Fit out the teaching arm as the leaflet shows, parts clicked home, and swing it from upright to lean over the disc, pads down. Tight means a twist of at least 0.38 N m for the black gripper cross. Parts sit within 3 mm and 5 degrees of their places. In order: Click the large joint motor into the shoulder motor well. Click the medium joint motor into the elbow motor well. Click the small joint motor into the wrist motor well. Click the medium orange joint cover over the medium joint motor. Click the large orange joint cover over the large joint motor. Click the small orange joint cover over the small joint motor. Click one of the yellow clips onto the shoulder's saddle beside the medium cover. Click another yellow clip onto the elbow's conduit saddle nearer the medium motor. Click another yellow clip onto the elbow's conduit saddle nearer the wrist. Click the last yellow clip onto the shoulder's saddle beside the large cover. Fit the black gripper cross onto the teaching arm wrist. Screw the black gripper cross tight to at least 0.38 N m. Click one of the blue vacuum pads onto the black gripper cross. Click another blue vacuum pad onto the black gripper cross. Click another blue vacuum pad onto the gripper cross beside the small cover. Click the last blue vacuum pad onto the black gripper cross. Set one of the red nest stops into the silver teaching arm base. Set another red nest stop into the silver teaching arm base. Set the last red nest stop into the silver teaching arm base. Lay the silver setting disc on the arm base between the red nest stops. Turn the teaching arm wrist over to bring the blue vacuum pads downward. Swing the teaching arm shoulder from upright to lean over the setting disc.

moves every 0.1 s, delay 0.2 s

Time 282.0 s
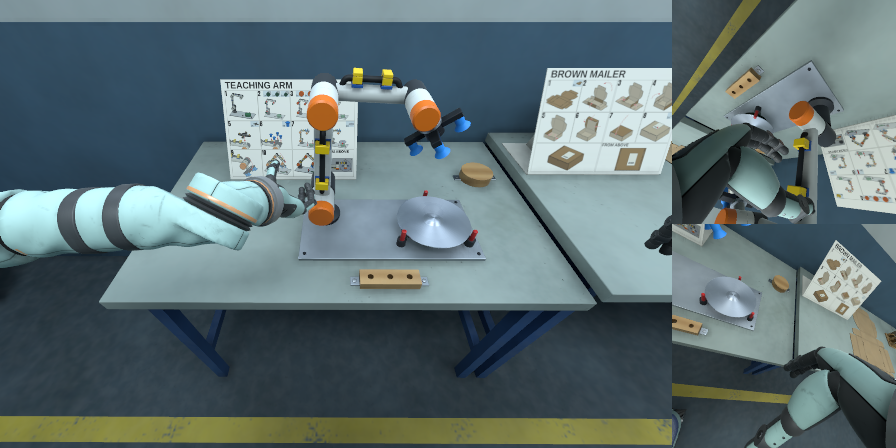C546 R587556290481594472553534578081t513490603i518589604m503590605e616502216 L480573346498501600436423499056t513495605i518426606m504427606e398551288 E500536

L507506506501501481500
L508506506501501481500
L508507507501501481500
L508507508501500482500
L508506508501500482500
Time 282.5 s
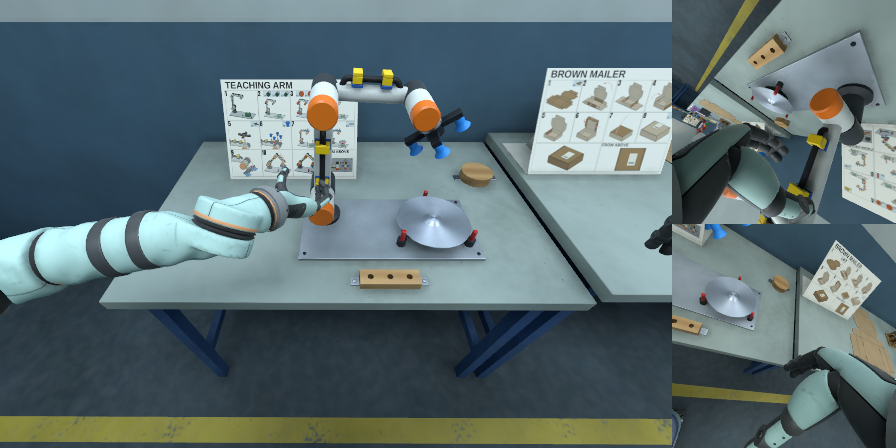C546 R587556290481594472553534578081t513490603i518589604m503590605e616502216 L485577350499501600413451500056t513495605i518426606m504427606e397565285 E500536

L508506509501501481500
L508506510501501481500
L507505513501500481500
L505503514501500483500
L502501508501500490500
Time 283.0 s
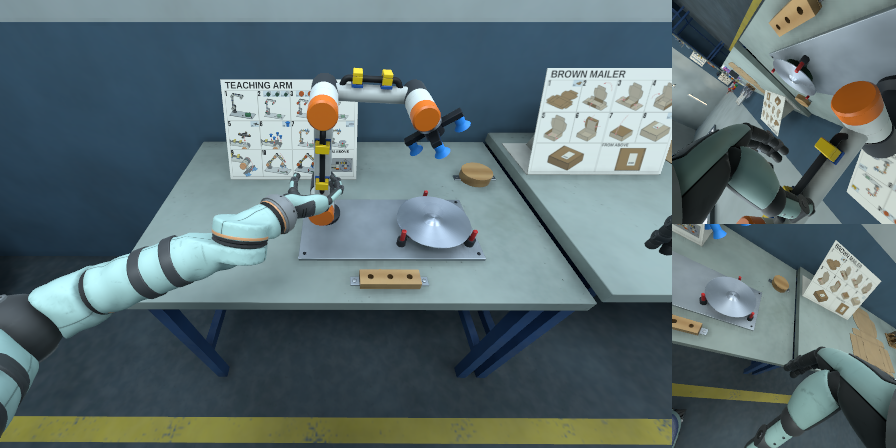C546 R587556290481594472553534578081t513490603i518589604m503590605e616502216 L490581356500500600401485500056t513495605i518426606m504427606e401583281 E500536

hold
hold
hold
L502498508501500501500
L504499518501500502500
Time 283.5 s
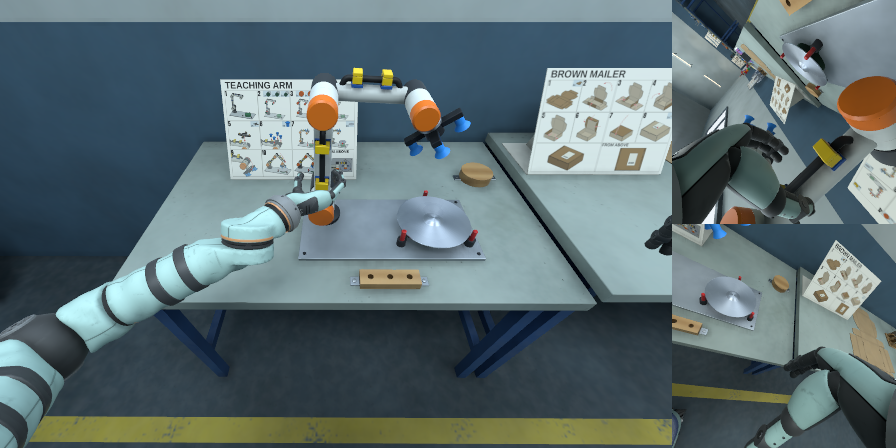C546 R587556290481594472553534578081t513490603i518589604m503590605e616502216 L491582360500499600400498500056t513495605i518426606m504427606e406591279 E500536

L504499522500501502500
L501498522
L499498520500500501500
L499498517t500498500i500502500m500503500
L500498510t500492500i500508500m500505500
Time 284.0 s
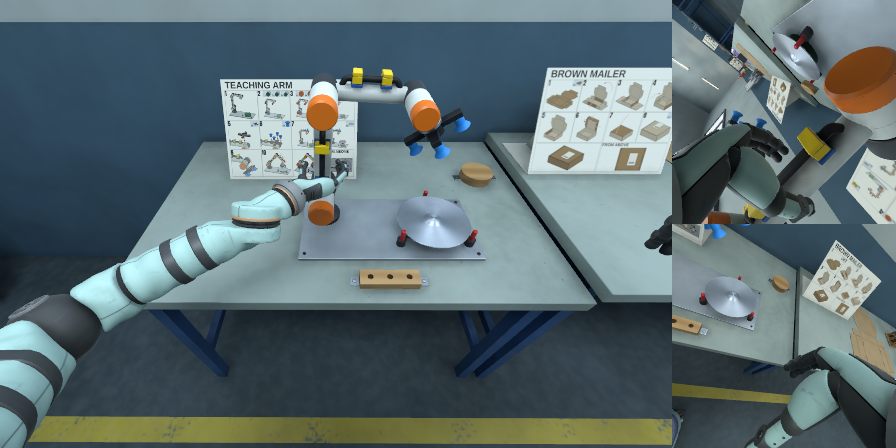C546 R587556290481594472553534578081t513490603i518589604m503590605e616502216 L492582370500499600400495500056t513495605i518426606m504427606e409587284 E500536

L500498503t500495500i500504500m500505500
L499499501t500496500i500504500m500505500
Lt500496500i500505500m500506500
L499498499m500506500
L499498499t500496500i500505500m500506500
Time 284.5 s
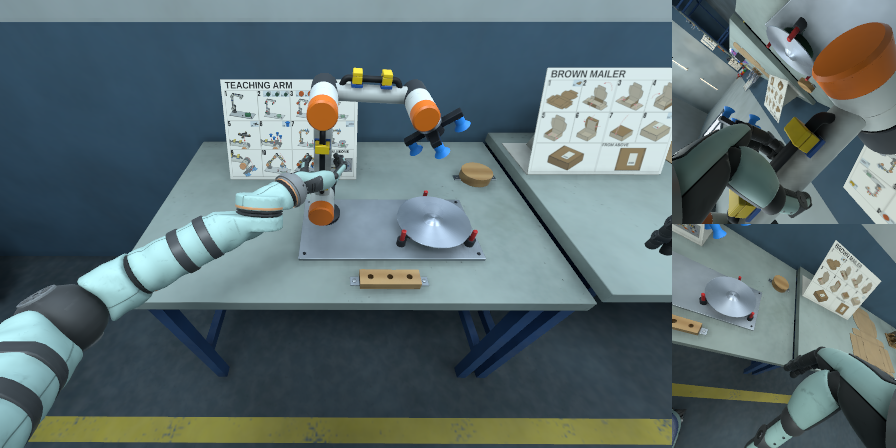C546 R587556290481594472553534578081t513490603i518589604m503590605e616502216 L492582375500499600400495500044t513489605i518432606m504433606e412585286 E500536

Lt500496500i500506500m500501500
Lt500496500i500501500m500501499
Lt500499500i500502500m500503499
Lt501483496i500512497m500508497
Lt503468489i499523493m500514496
Lt505458481i499530488m500518494
hold
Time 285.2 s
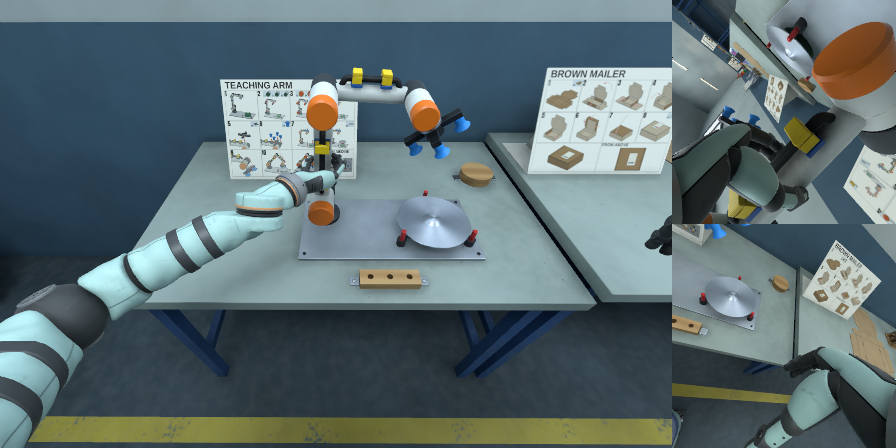C546 R587556290481594472553534578081t513490603i518589604m503590605e616502216 L492582375500499600400495500032t513483604i518438605m503438605e412585286 E500536

Lt505459480i499530488m501518494
L501498499500500502500
L505499499500500506500t505459480
L509501500500500510500
L513502500500500512500t503456479i495527489m500514495
L515502500500500512500i495524490m500510496
L518503500499501512500
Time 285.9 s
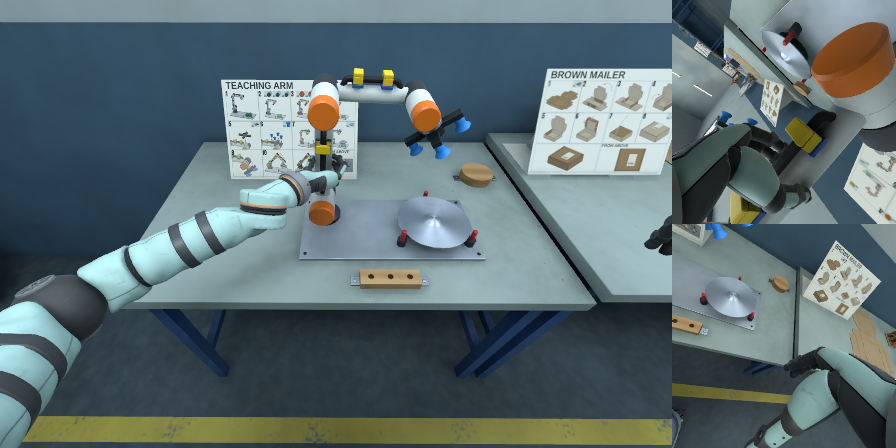C546 R587556290481594472553534578081t513490603i518589604m503590605e617502217 L494582375500498600401487500031t516486605i522443605m504444605e413581289 E500536

L520503500499501512500
L519503500500501512500t503452479i502523490m500510496
L516502500500501512500
L512502500500500511500
L509503500500500511500t505454479i497525488m500513494
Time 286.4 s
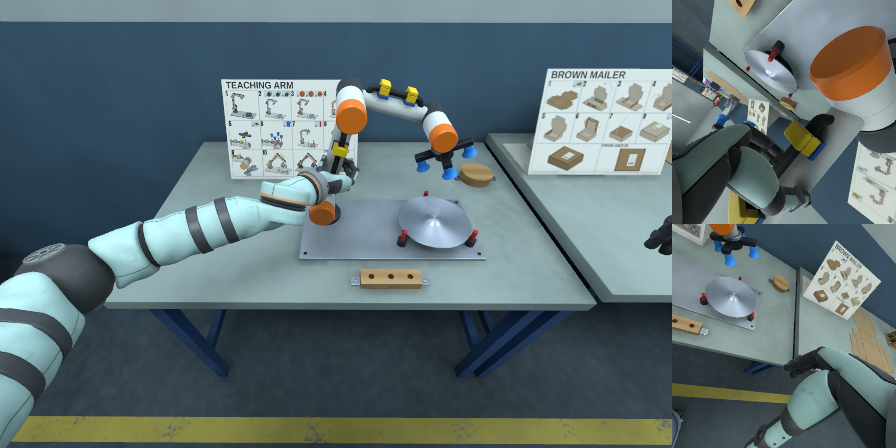C546 R587556290481594472553534578081t513490603i518589604m503590605e617502217 L500584375500498600406467499030t513488605i514445604m504445604e418572294 E500536

L507504500500500512500
L507504500500500512500
L509504500500499511500
L509504500500499511500t507455480
L508504500500500510500
